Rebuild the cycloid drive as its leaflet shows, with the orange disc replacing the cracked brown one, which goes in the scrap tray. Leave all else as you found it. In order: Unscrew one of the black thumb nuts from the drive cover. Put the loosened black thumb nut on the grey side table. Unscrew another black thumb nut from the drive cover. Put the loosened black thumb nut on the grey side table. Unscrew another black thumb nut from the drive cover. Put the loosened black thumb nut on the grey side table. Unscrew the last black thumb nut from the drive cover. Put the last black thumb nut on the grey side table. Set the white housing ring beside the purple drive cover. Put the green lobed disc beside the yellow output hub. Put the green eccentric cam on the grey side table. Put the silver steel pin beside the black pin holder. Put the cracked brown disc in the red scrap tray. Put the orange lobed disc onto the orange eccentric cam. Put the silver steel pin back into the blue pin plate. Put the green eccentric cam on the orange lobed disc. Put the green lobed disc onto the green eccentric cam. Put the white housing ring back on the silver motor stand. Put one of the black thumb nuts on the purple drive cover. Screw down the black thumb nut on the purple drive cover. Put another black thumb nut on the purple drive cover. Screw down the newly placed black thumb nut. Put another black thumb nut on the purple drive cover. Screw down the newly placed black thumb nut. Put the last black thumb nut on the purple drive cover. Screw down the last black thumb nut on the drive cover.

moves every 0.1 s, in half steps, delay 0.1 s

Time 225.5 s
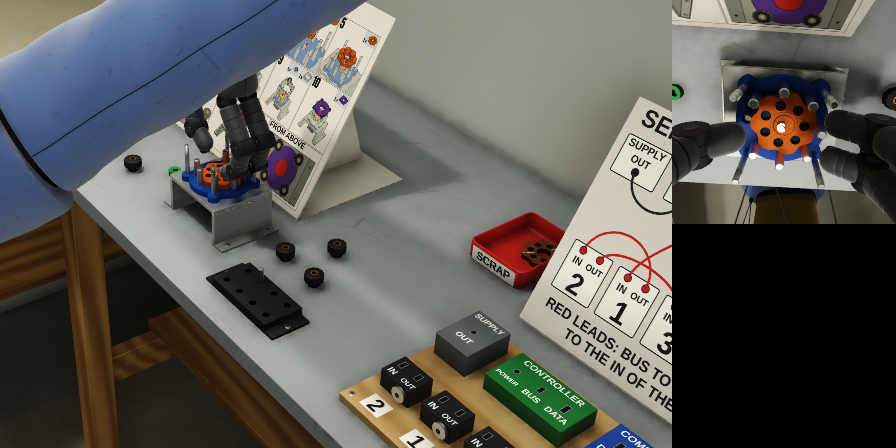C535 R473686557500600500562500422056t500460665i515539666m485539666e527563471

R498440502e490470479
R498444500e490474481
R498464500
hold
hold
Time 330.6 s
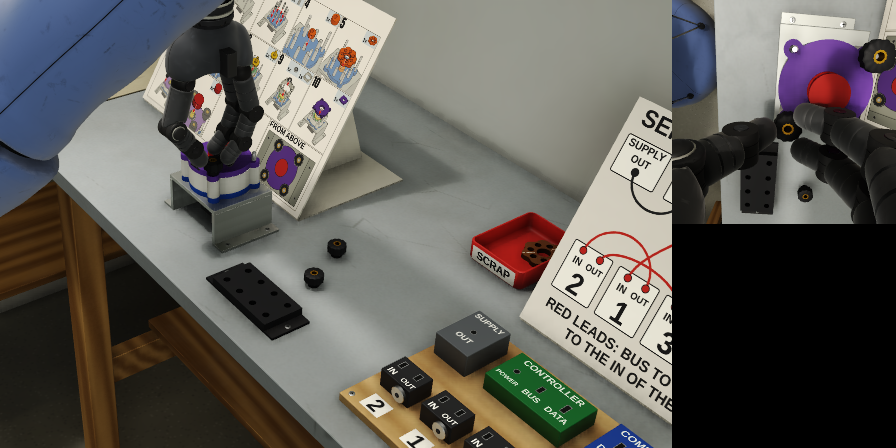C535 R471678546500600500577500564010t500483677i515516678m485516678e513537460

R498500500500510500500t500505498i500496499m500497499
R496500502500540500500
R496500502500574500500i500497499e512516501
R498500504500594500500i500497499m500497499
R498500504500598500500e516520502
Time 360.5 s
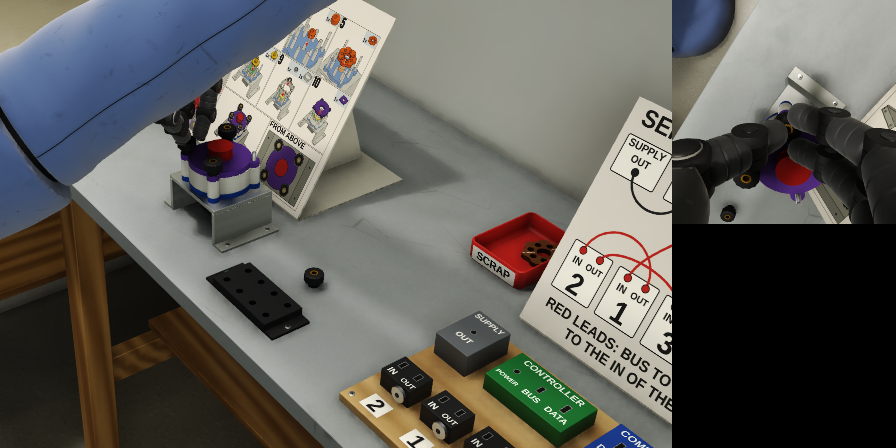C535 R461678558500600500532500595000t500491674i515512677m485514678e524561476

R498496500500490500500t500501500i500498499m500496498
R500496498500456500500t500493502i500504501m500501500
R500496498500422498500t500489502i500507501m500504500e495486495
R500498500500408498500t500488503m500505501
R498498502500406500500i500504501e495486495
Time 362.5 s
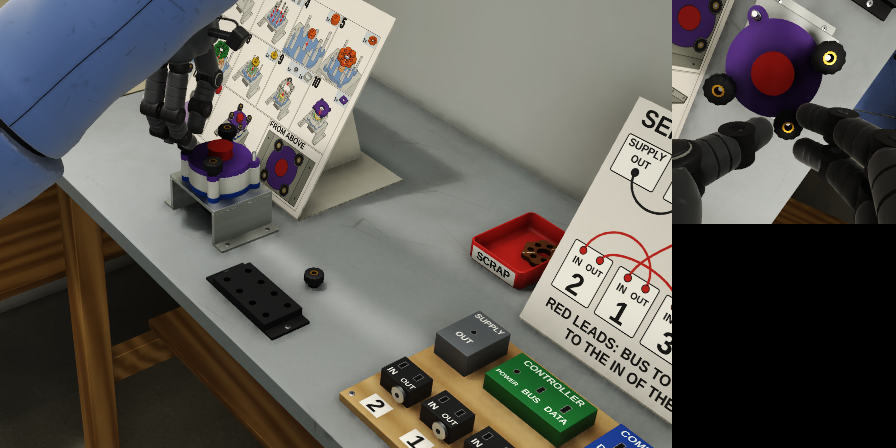C535 R462678560500600499464499407017t500480677i515519678m485518678e514545475

R494498499502404500500
R494498499500402500500e486482498
R494496499500402500500
R494496499500402498500e484480500
R496498500500402500500
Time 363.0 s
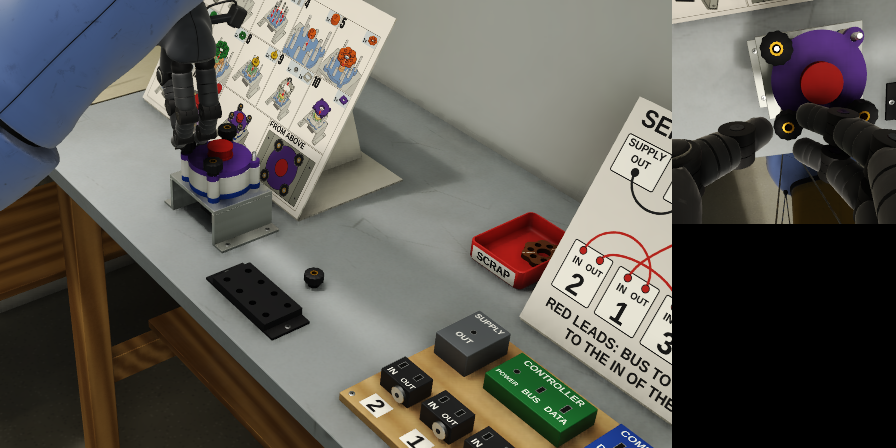C535 R461678560500600500553500415017t500480677i515519678m485518678e509540475

R496498498500402500500e484482498
R496500498500402500500
R496498498500402500500e482480498
R496496498500402500500
R497496496500404500500
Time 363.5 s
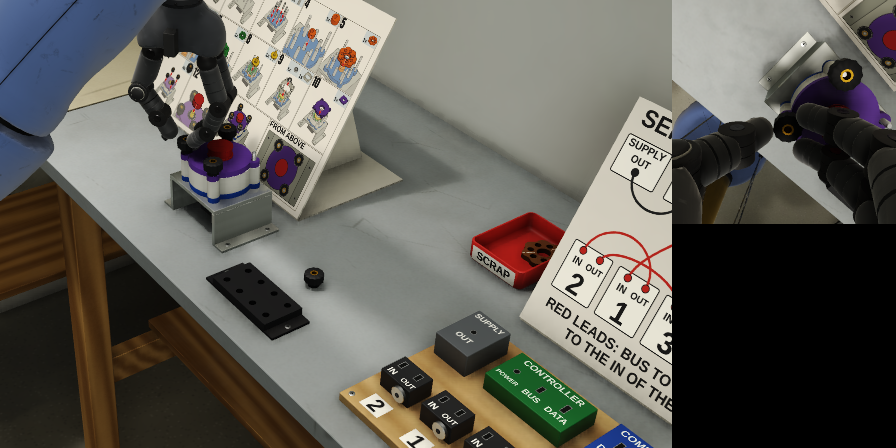C535 R461678559500600499600500492017t500480677i515519678m485518678e503534475

R498498496500406500500e484484496
R500498498500406500500
R498498500500418500500t500506500i500495500m500495500
R498500500502458500500
R498502500502492500500t500502499i500499499m500499499
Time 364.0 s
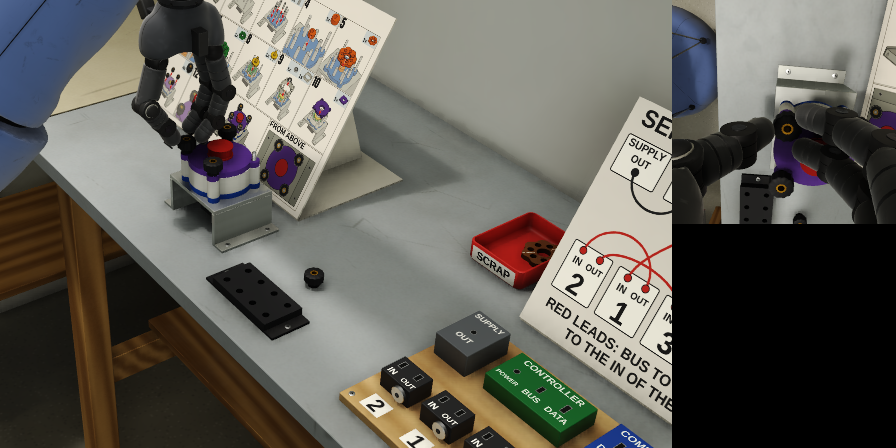C535 R461678559500600500574500567012t500483677i515517678m485517678e499529474

R498502500500506500500t500505497i500496498m500496498
R496502500500520500500t500505498e501504506
R496500502500554500500
R496500502500584500500
R498500504500596500500e522524505
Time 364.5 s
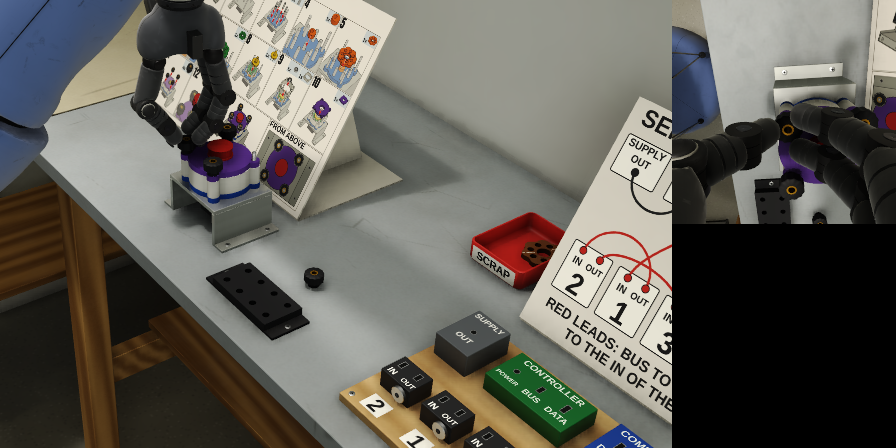C535 R461678559500600500590500545007t500485676i515514677m485515677e500530474

R498500504500598500500
R496500503500598500500i500498500
R498500502500598500500e522524505
R498502502500600500500
R498502502500600500500e522526503
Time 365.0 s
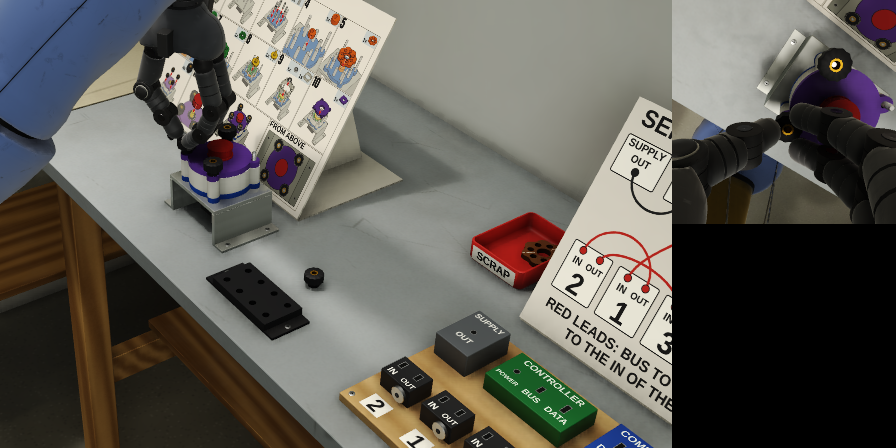C535 R461678559500600500590500456006t500486676i515513677m485515677e505535474

R498502502500598500500t500504498i500497499m500496499
R498502502500598500500t500505498m500495499e522526503
R498502502500598502500i500496499
R498502502500598502500t500505498i500495498m500494498e522526501
R498502500500598500500t500505498
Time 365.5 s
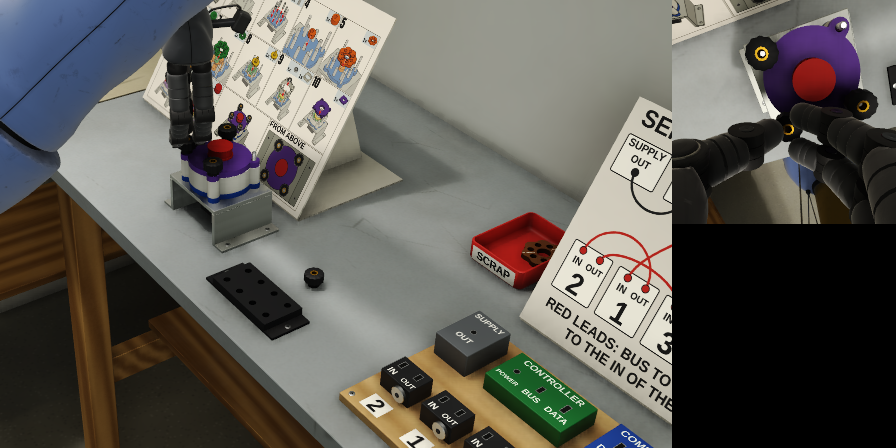C535 R461678560500600500520500402004t500488675i515514678m485515678e511541475

R498502500500600500500t500505498i500494498m500493498e520524502
R498502500500600500500t500505498m500493497
R498502500500598500500i500493497m500492497
R498502500500598502500t500505498e520526500
R498502500500598502500
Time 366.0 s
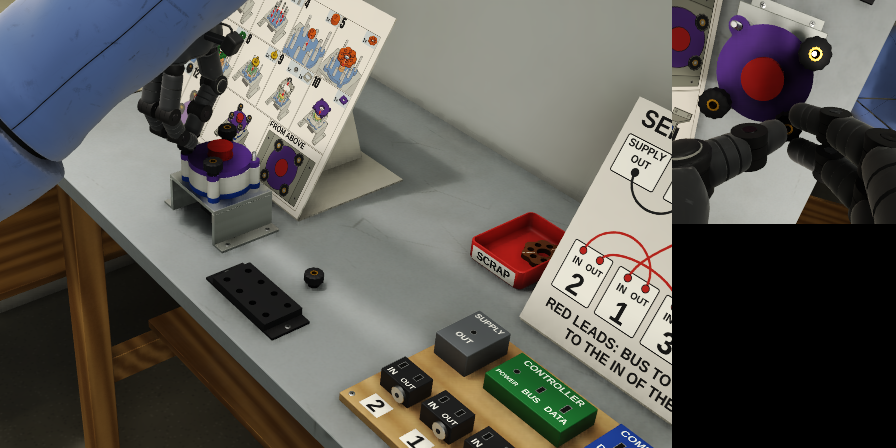C535 R462678559500600500434500425000t500491674i515513677m485514678e515547475

R498502500500598500500t500506497i500492496m500491496e518524500
R498502500500600500500
R498502500500600500500e516524500
R498502500500598502500
R498502500500596502500e516522500
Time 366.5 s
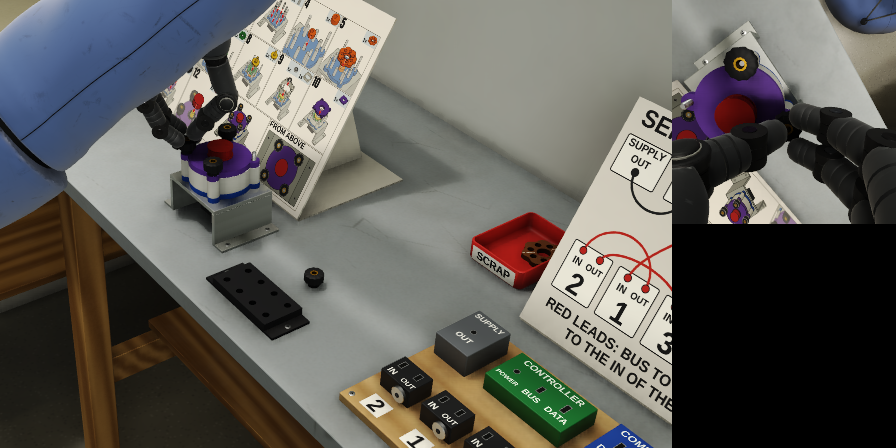C535 R462678559500600500400500507000t500491673i515513677m485514677e519552474

R498502500500594500500
R496502500500594500500
R496502500500596500500e514524500
R496502500500596500500
R496502500500594500500e512520501
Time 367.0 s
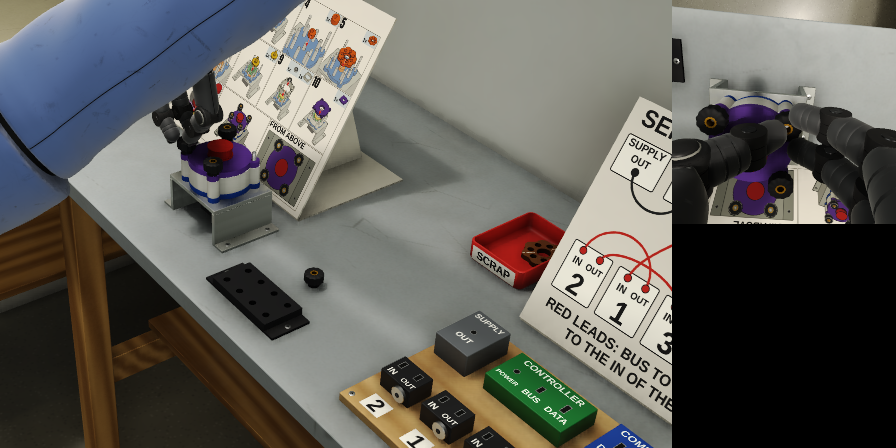C535 R462678558500600500443500582000t500491673i515513677m485514677e522556475

R496502500500594502500
R496502500500594500500e514522502
R496502500500594500500
R496502500500570500500e510516499
R496502500500534500500
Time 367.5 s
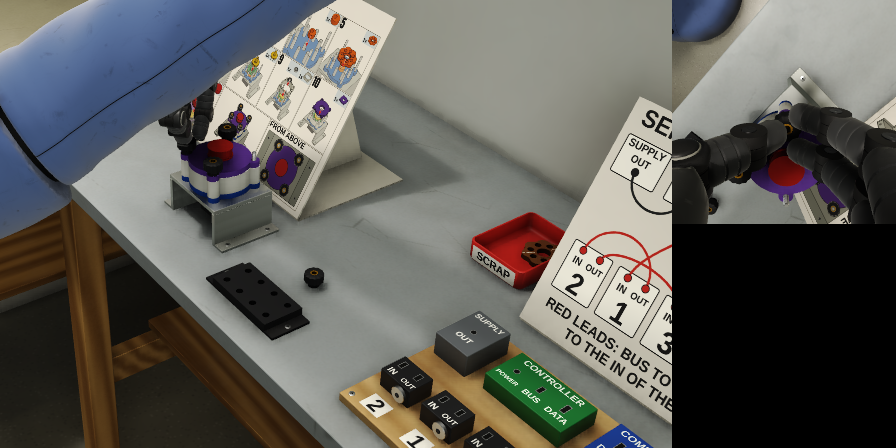C535 R461678558500600500524500597000t500491673i515513677m485514677e524561476

hold
hold
R498498500500498500500t500506498i500492497
R498496500500488500500t500502499i500496498m500495498
R498496498502456500500t500494502i500502500m500501500
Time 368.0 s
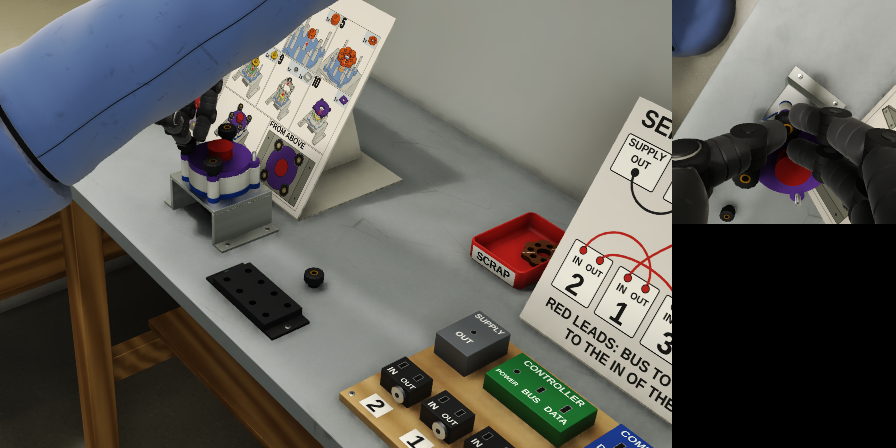C535 R461678558500600500530500595000t500491674i515513677m485513677e524561476

R500496498502424500500t500490503i500505501m500505501e497488492
R500496498500410498500t500489503i500506501m500506501
R498498502500406498500t500492502
R498498502500406500500t500497501e492488497
R500498502500406500500m500501500
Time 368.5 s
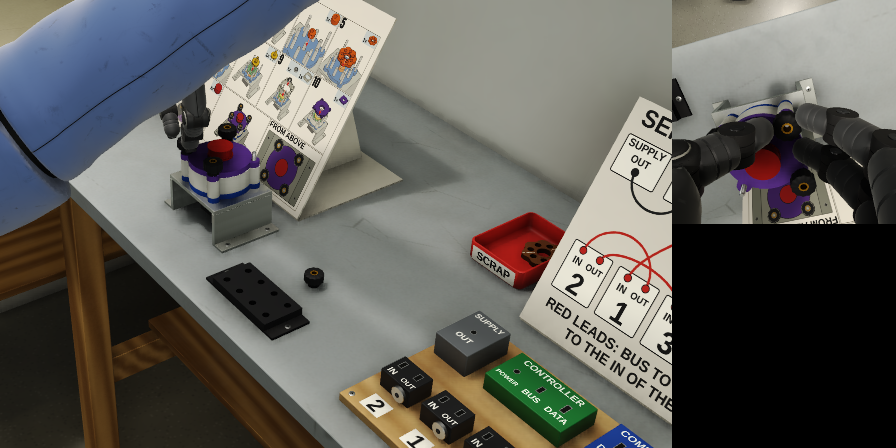C535 R462678558500600500457500590017t500480676i515519678m485519678e523558475

R500498502500406500500t500501500m500499500
R500498502500406498500m500499500e492486497
R500496502500406498500i500499500
R496496502500406500500e488484499
R498498502500406500500
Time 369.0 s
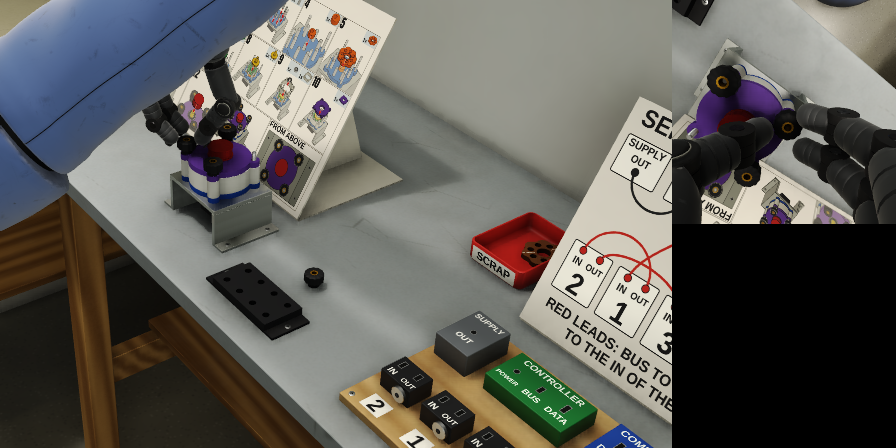C535 R462678559500600500403500523016t500480677i515519678m485518678e520554474

R498498504500406498500e490484499
R498498504500406498500
R496498503500406500500e488484501
R496498502500406500500
R496496502500406500500
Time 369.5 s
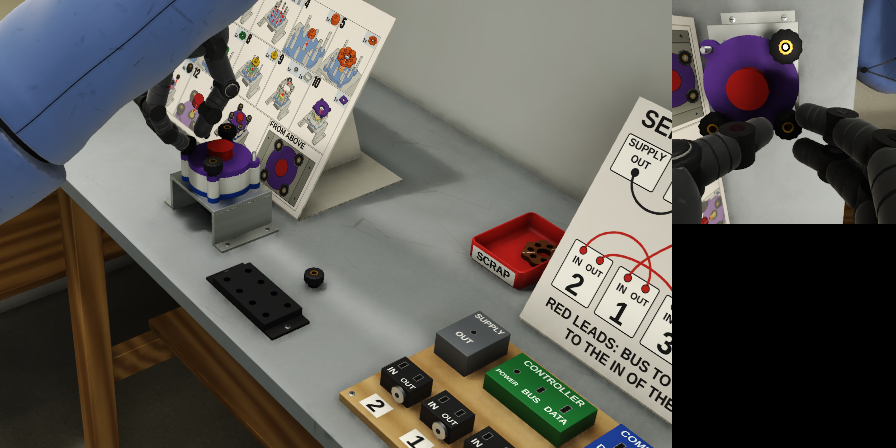C535 R462678560500600500421500438016t500480677i515518678m485518678e516549475

R494498501500406500500e488484499
R494498501500406500500
R494496499500406498500e488482499
R494498501502404500500e486482498
R496498500500402500500
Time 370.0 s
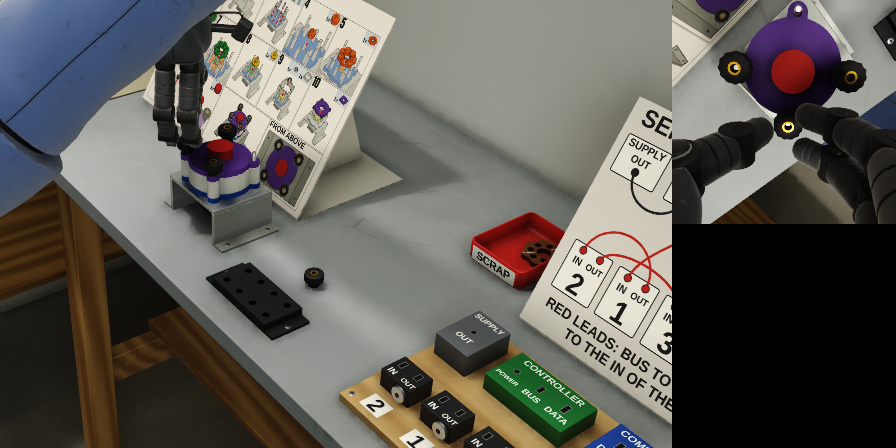C535 R461678560500600500499500400016t500480677i515518678m485518678e512543475

R496498500500400500500
R496498500500402500500e486482498
R496498498502402500500
R494496497502402498500e482480498
R494498497500402498500
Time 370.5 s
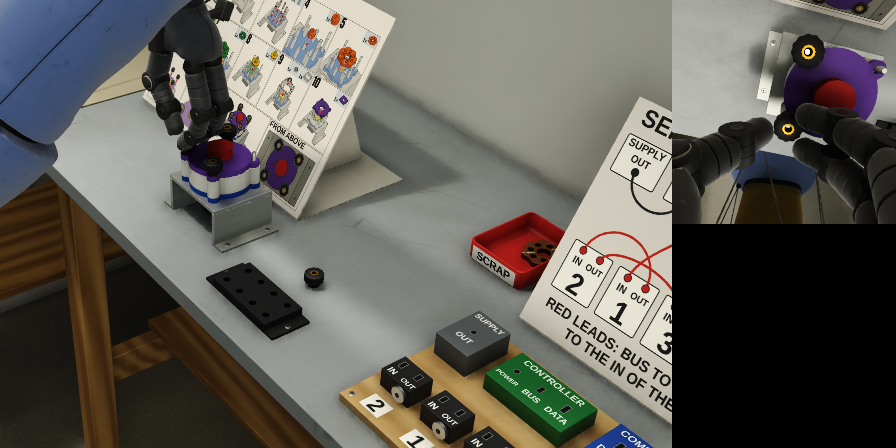C535 R461678560500600500580500440016t500480677i515518678m485518678e507538474

R496498498500402500500e482482500
R498498498500402500500
R498498496500404500500
R497498496500406500500e484484498
R498496498500406500500
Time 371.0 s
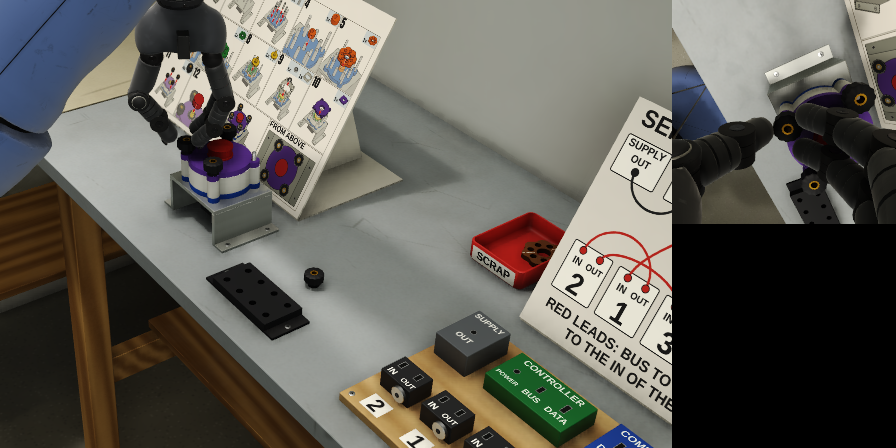C535 R461678559500600500596500528016t500480677i515518678m485518678e502532474

R498496500500420498500t500505500i500496500m500495500
R498500500500458500500
R498502500500492500500t500502500i500499500m500499500
R498502500500506500500t500504498i500497499m500496498
R496502500500518500500t500505498i500497499
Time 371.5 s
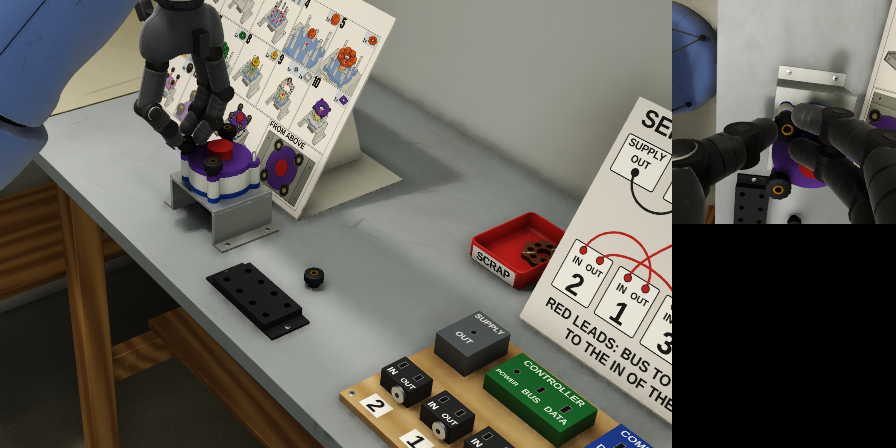C535 R461678559500600500575500567009t500484677i515515678m485515678e499529474

R496500502500552500500m500496499e512512503
R496500502500584500500
R496500502500598500500
R498502502500600500500t500503499i500498500m500495499e524526503
R498502504500600500500i500497499
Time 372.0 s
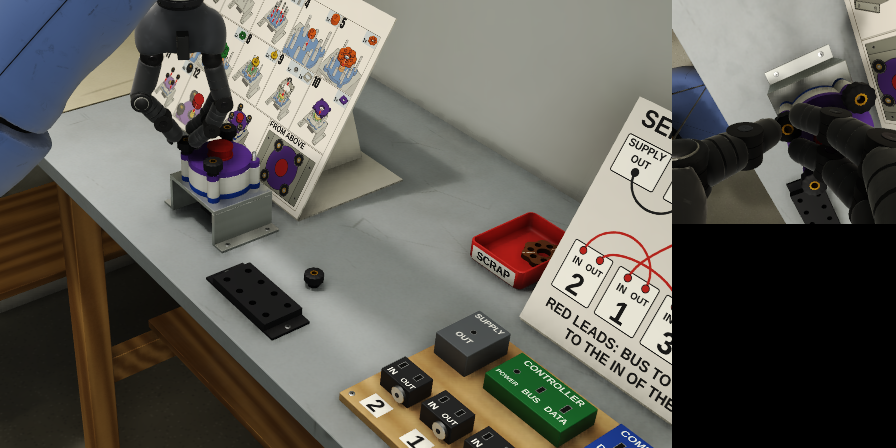C535 R461678559500600500600500510005t500487676i515513677m485515678e502533474

R496502503500598500500t500504498m500495498e522524503
R498502502500598500500t500505498i500497499m500494498
R498502502500598500500t500505498i500496498e524526503
R498502502500598500500t500505498i500496498m500493497
R498502502500600500500t500505498i500495498e522526503
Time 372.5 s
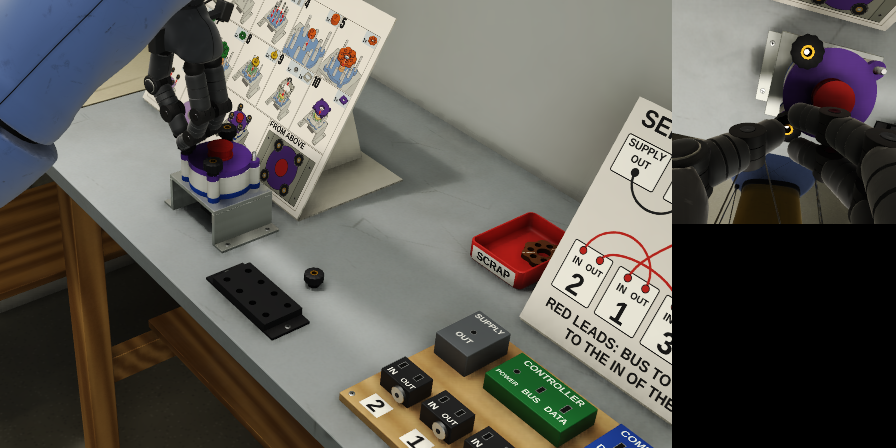C535 R461678560500600500568500427000t500490674i515512677m485514678e507538475

R498502502500600500500m500492497
R498502502500598500500t500505499i500494498m500491497e522526501
R498502502500598500500t500505498
R498502502500600500500t500506497i500493497m500490496e522524501
R498502502500600500500
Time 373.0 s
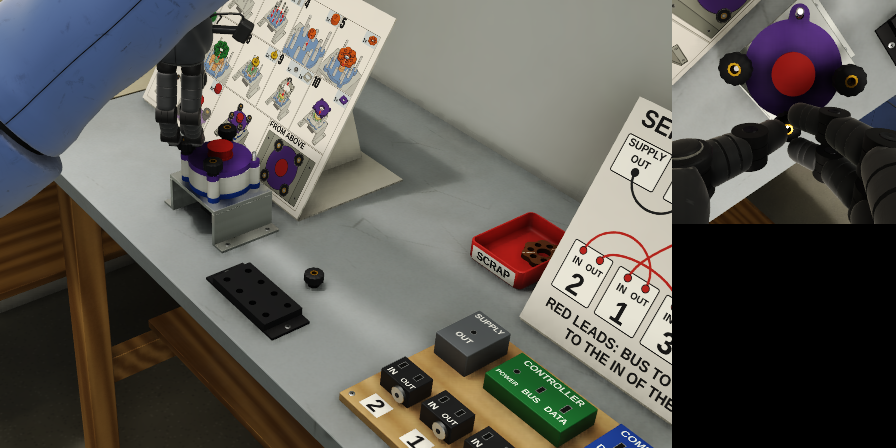C535 R462678560500600500483500401000t500491674i515512677m485514678e512544475

R498502502500598500500t500504498i500494497m500491496e520524500
R498502502500598500500
R498502500500600500500t500506497i500493497m500490496e520524498
R498502500502600500500
R498502500502598500500e521524496
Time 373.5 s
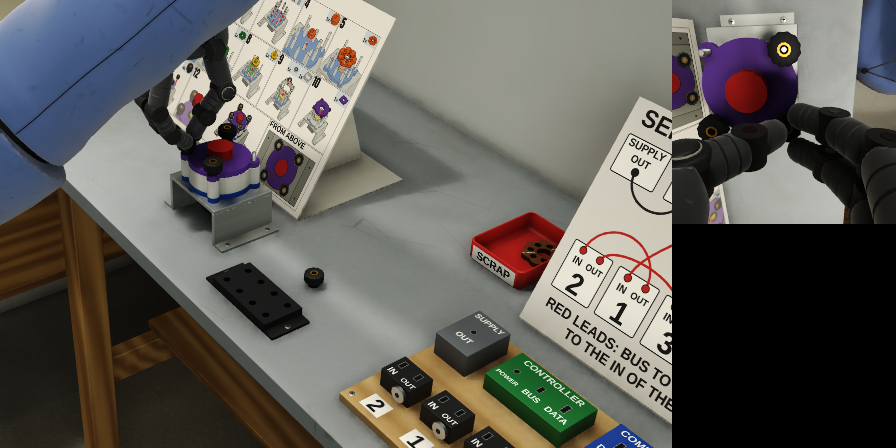C535 R462678559500600500411500454000t500491674i515512677m485514678e517549475

R498502500500598502500
R498502500500598502500e516524500
R498502500500596500500
R498502500500596500500
R498502500500596500500e514522502
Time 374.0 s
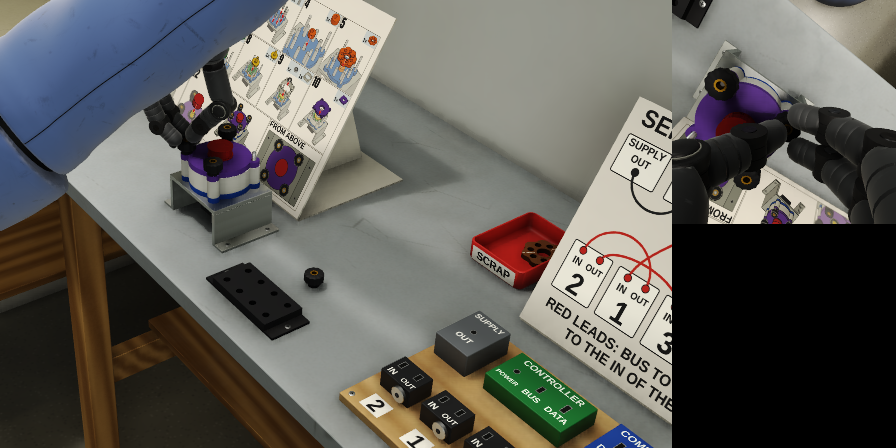C535 R462678559500600500409500541000t500491673i515512677m485514678e520554474

R498502500500596500500
R496502500500596500500e512520501
R496502500500594500500
R496502500500594500500e512522501
R496502500500596500500
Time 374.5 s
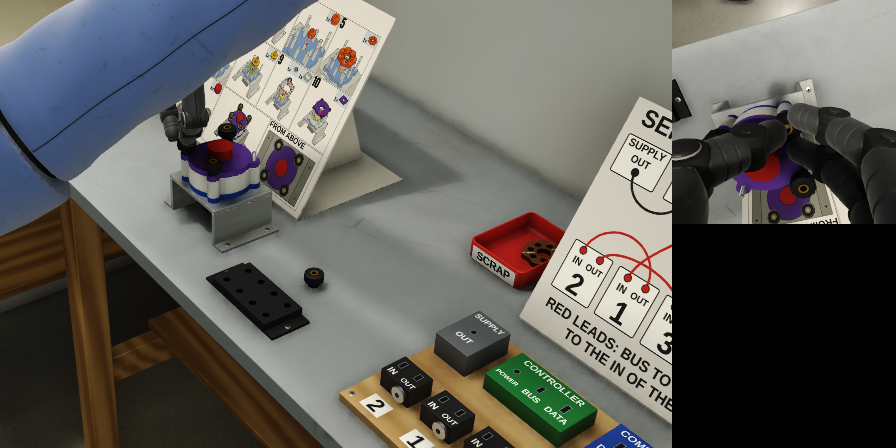C535 R461678558500600500474500597000t500491673i515512677m485514678e523558475

R496502500500596500500e512520503
R496502500500570500500
R498502500500532500500
hold
hold
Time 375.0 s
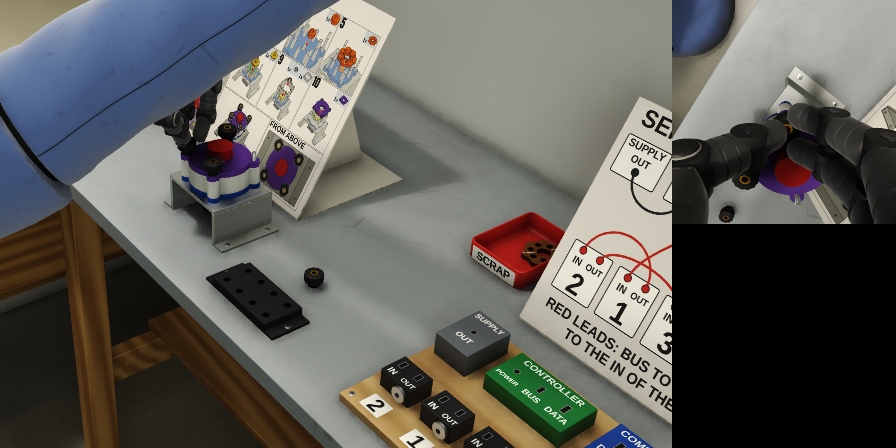C535 R461678558500600500531500595000t500491673i515512677m485514678e525561476

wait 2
R498498498500498500500t500505498m500491497
R498496498500490500500t500499500i500499499m500496498
R498496498500458498500t500492503i500504501m500502500
R500496498500422498500t500490503i500506501m500505500e495488495
R500496500500406498500t500489503i500506501m500506501
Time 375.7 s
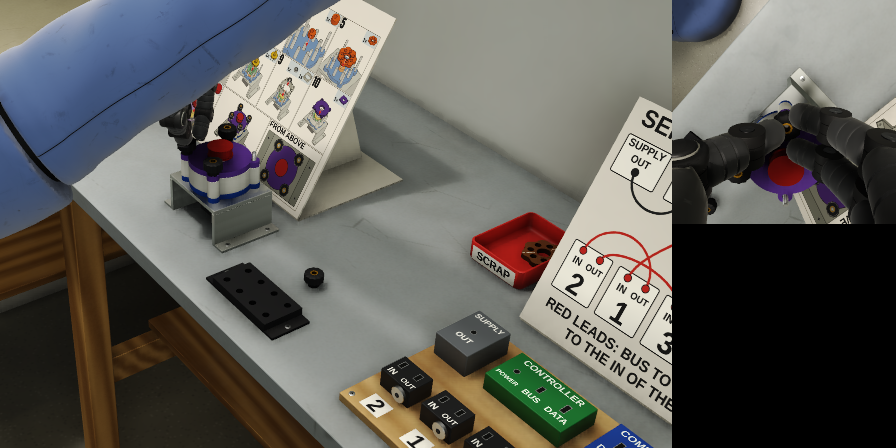C535 R461678558500600500509500600004t500487675i515514677m485514677e525561475

R500498502500404500500m500504501e493486495
R498498502500404500500t500498500
R500498502500404500500e492486497
R500498502500404498500t500501500
R498498502500412498500t500504500i500496500m500495500
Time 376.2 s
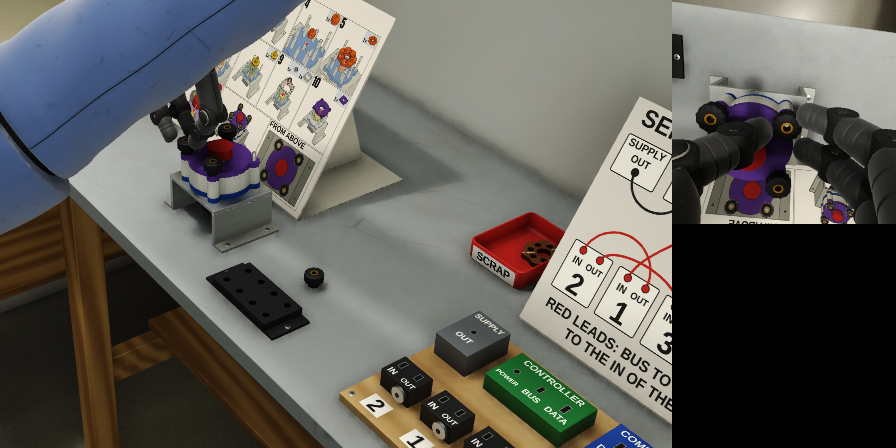C535 R462678559500600500427500568017t500479676i515519678m485519678e522556475

R498500500500448500500t500505500i500495500
R498502500500486500500t500505500i500495500m500495500
R498502500500504500500t500502499i500498499m500498499
R496500500500514500500t500504498i500496498m500496498e500502500
R496500500500544500500
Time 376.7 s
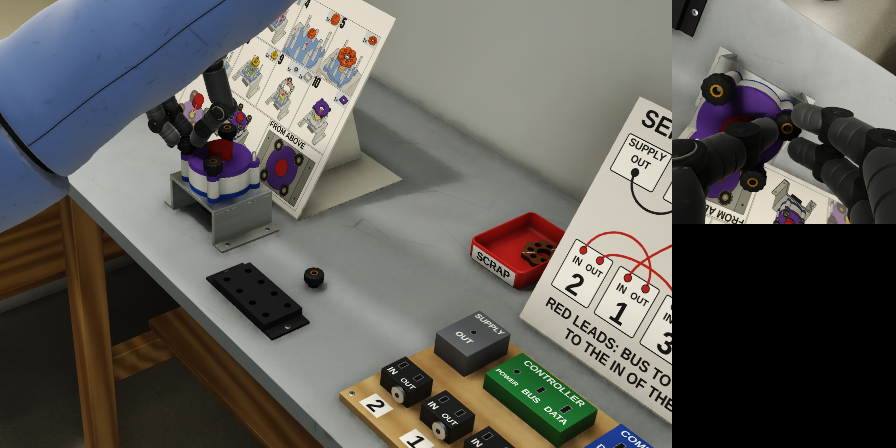C535 R462678559500600500410500543008t500484676i515515678m485514678e521555475

R496500498500578500500t500505499m500496499e510516501
R496502498500592500500
R496500498500596500500t500504499i500497499m500496499e512522501
R494500499500596500500t500504498i500496499
R494502499500596500500t500505498i500495499m500495498e512520503
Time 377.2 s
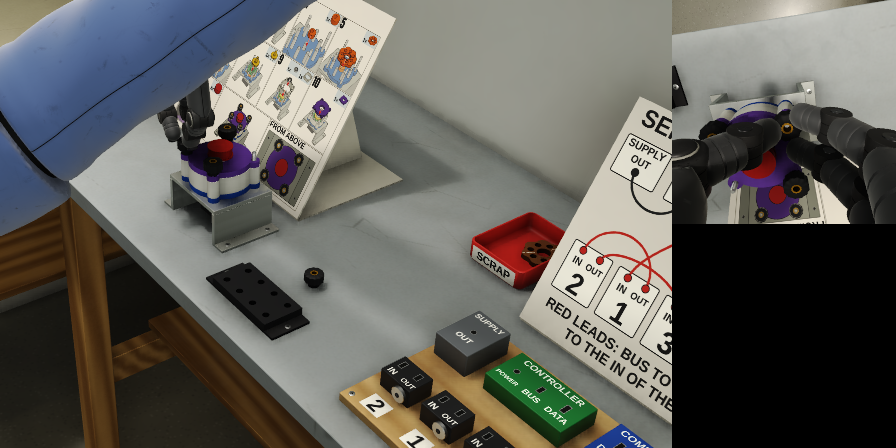C535 R462678558500600500463500593004t500486676i515513677m485513678e523558475

R496502500500596500500
R496502500500590500500t500505499i500495499m500493498e512520503
R496502500500556500500t500504499i500496498
R498502498500520500500i500496498m500492497
Rt500504498i500495498
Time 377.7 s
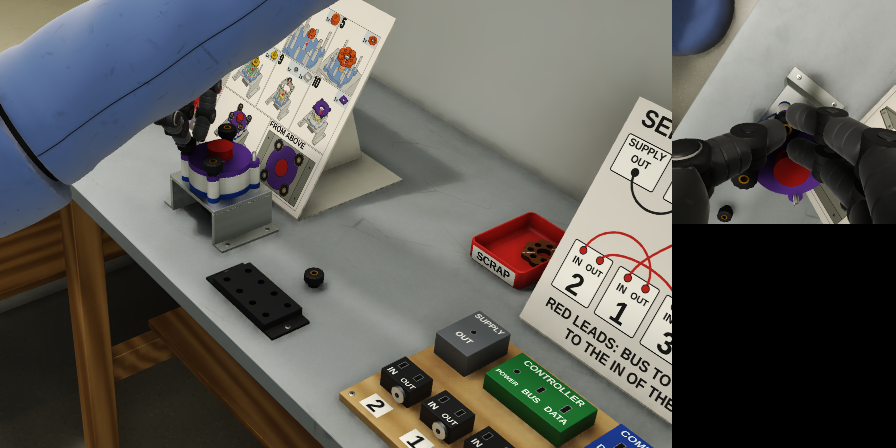C535 R461678559500600500531500595000t500490674i515511677m485514678e525561476

Rt500503499i500497498m500493497
Rt500502499
R498500498498498500500t500499500i500500499m500496498
R498498498498490500500t500494502i500504501m500501500
R498496498500458500500t500490503i500507501m500504500
R500496498500424498500t500490503i500507501m500505500e495488493
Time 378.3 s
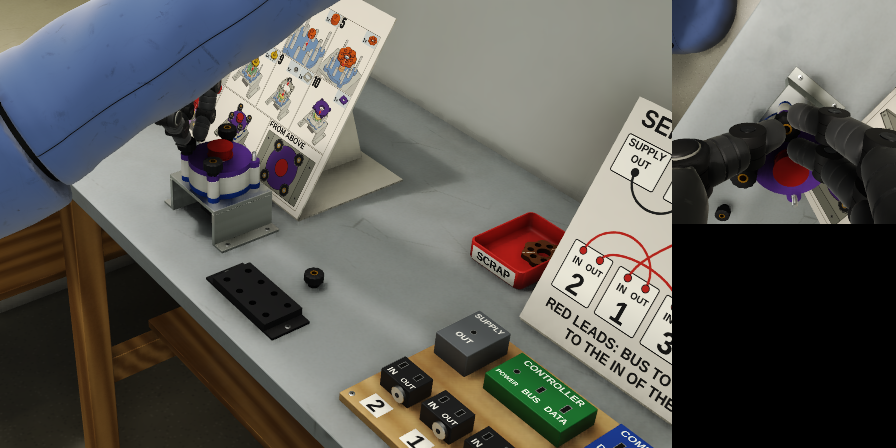C535 R461678558500600500524500597003t500488675i515513677m485514678e525561476

R500498500500410498500t500493501
R498498502500408500500t500498500e493486495
R500498502500408500500
R500498500500408498500
R500498502500406500500e492486497
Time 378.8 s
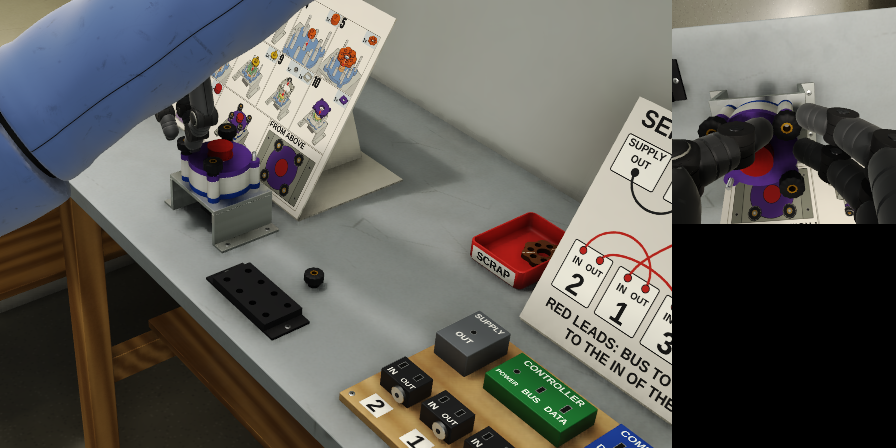C535 R462678558500600500443500582016t500480676i515519678m485519678e523558475

R500496502500406500500
R498496502500408498500
R498498502500408498500e492486499
R498498504500406500500
R498498504500404500500e490484499
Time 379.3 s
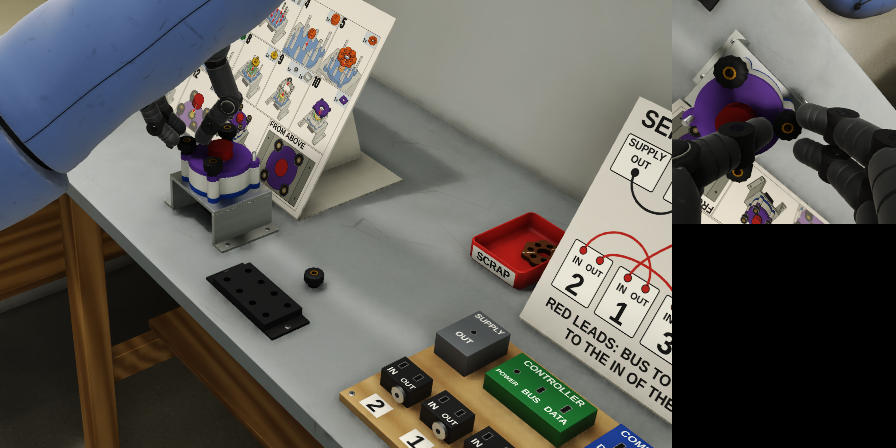C535 R462678559500600500400500507016t500480676i515519678m485519678e520553474

R496498502500402500500
R496496502500402498500e488482499
R496498502500416498500t500505500i500495500m500496500
R496500502500456500500
R498502502500492500500t500505500m500496500
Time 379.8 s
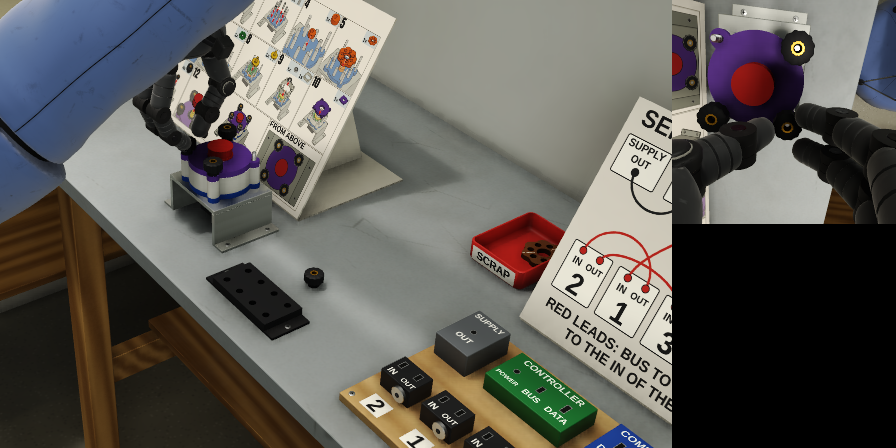C535 R462678560500600500428500431012t500482677i515517678m485517678e516548475

R500502500500506500500t500502499
R498502500500520500500t500504498i500497499m500497499e506506499
R498502498500554500500
R498500498500582500500t500504499i500496499m500497499e514520498
R498500498500594500500
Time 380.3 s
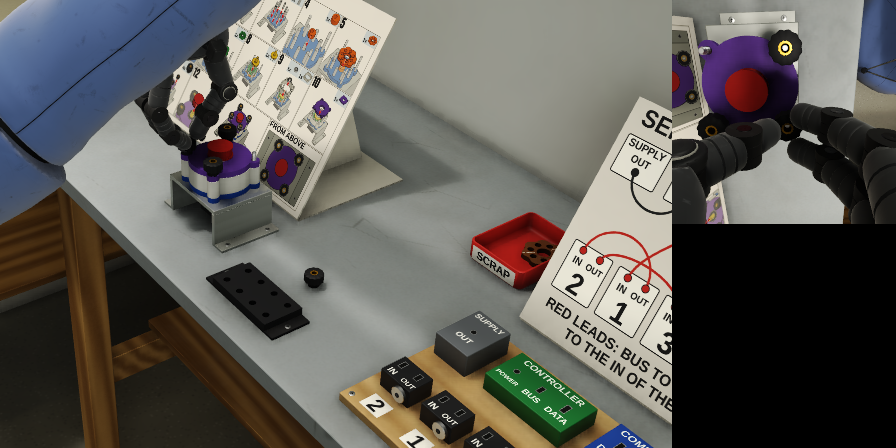C535 R462679559500600500412500453005t500486675i515514677m485514677e517549475

R498500498500598500500t500503499i500497499m500496499e516522500
R498502500500598500500t500503499i500497499
R496502502500598500500t500503499i500497499m500494498e516522502
R496502502500598500500t500503499i500497499
R498502504500598500500t500502500i500499499e514522502
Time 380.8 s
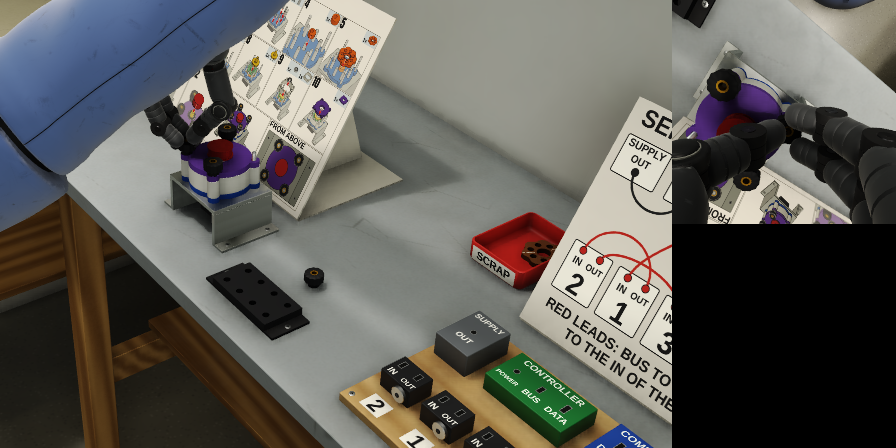C535 R462678558500600500408500539000t500491674i515509677m485516678e521554474

R500502504500600500500t500502500i500499500m500492498
R498502502500600500500t500503499m500492497e514522500
R500502502502600500500
R500502502500598498500i500502500e512520501
R500502502500598500500t500501500i500504501m500493498
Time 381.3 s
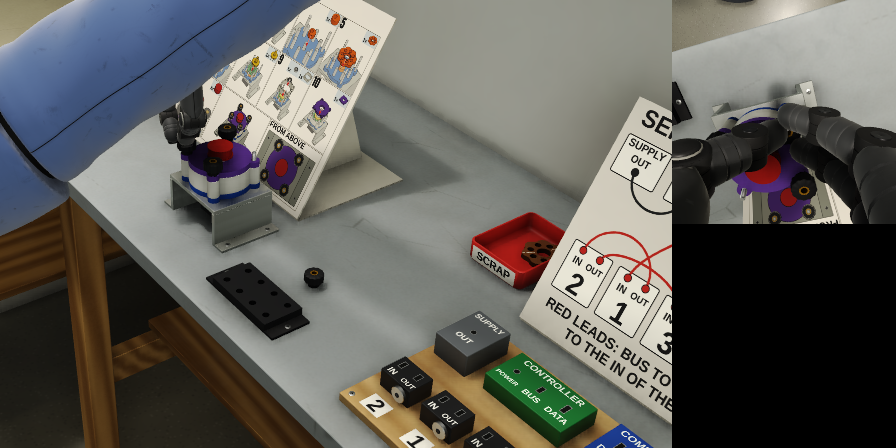C535 R461678558500600500475500597000t500491674i515504675m485516678e523559475

R500502502500598500500e512520501
R500502500500568500500i500505502
Rt500500501
Rm500495499
R498504500500502498500t500499501i500506503m500497499
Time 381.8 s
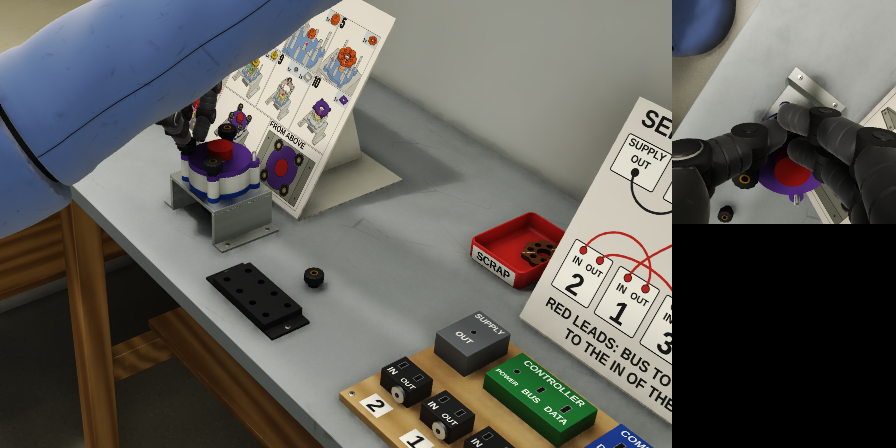C535 R461678558499600500530500595000t500491674i515504674m485514678e525562476

R498504500t500498501i500507503
Rm500498499
R498502500t500496501i500508503m500500499
R498498500t500491502i500512503m500504500
R498492500t500487502i500515503m500507500
R496484500t500494501i500509503m500502501
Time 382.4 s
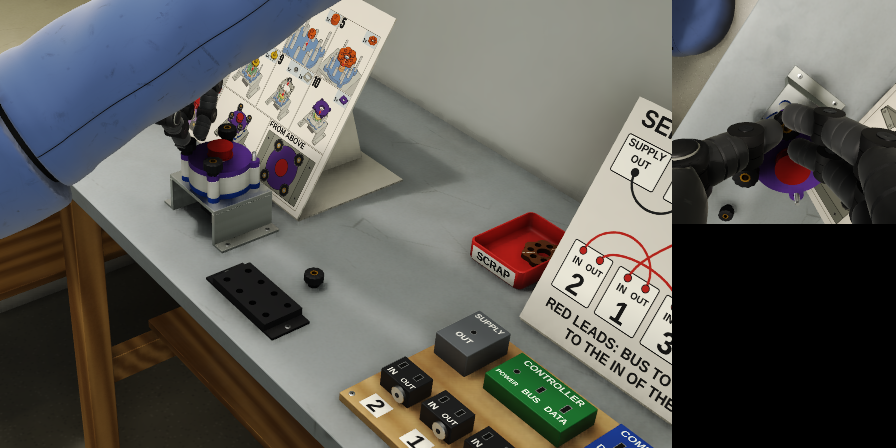C535 R461678558500600500530500595005t500485676i515510676m485516677e525561476

R496474500500494500500t500491501i500513502m500508501
R498466496500484500500t500494500i500508501
R516470484500462500500i500506500e500480466
R538478466500436500500e511482443
R559490449500424500500e524494422
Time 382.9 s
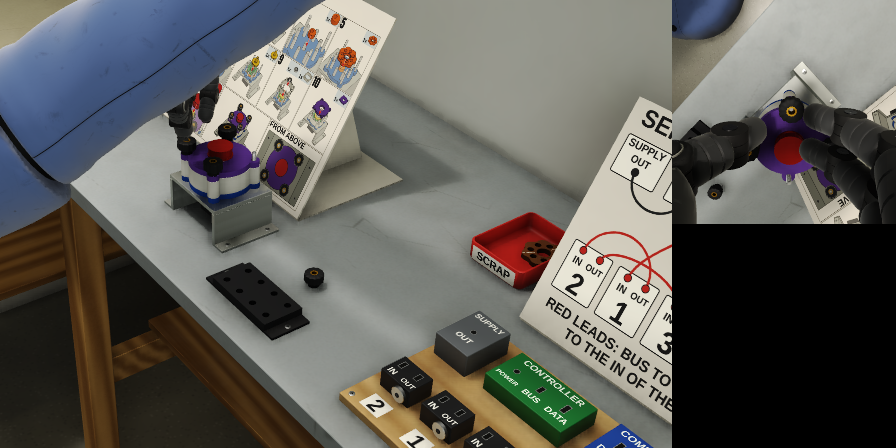C535 R464671556500600500509500600027t500475677i515525678m485524679e524557471

R572502436500424498500e531504411
R579516431498424498500e518486405
R581522431498424498500e509482406
R576528435500424498500e519504414
R574536436500426498500e526524421
